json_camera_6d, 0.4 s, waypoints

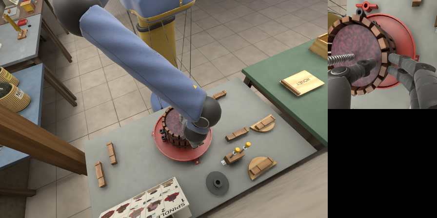R 132 122 748, 11 19 97, 47 86 -23, 24, tips 0 -24 177, 15 22 178, -15 22 178. Base. Camera 1631, -11 -56 -82
{"arm": {"position": [0.132, 0.122, 0.748], "rotation": [0.878, -0.479, -0.007, 0.465, 0.856, -0.225], "gripper": 0.024, "thumb": [0.000, -0.024, 0.177], "index": [0.015, 0.022, 0.178], "middle": [-0.015, 0.022, 0.178]}, "base": [0.000, 0.000, 0.000]}

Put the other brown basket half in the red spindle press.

{"arm": {"position": [0.132, 0.117, 0.734], "rotation": [0.877, -0.480, -0.007, 0.466, 0.856, -0.223], "gripper": 0.027, "thumb": [0.000, -0.028, 0.177], "index": [0.015, 0.025, 0.177], "middle": [-0.015, 0.024, 0.178]}, "base": [0.000, 0.000, 0.000]}
